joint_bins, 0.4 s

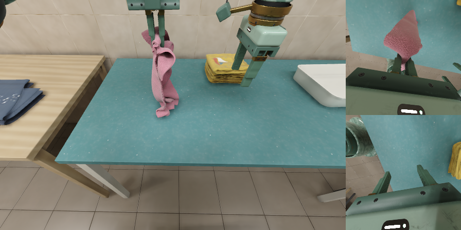R joints 145 34 -119 93 153 -102 -8, 540 -187 245, 2 1 -100, 100 0 2, 71. L joints 132 4 -96 52 160 -128 96, 597 40 306, 1 -1 -100, 1 -100 1, 11. Torso joints 199. Base. Head 0 49. Camera 209 0 449, 66 0 -75, 0 -100 0

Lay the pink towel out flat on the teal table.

115 122 128 114 130 126 121 165 116 119 128 105 126 123 118 12 157 128 128 128 128 128
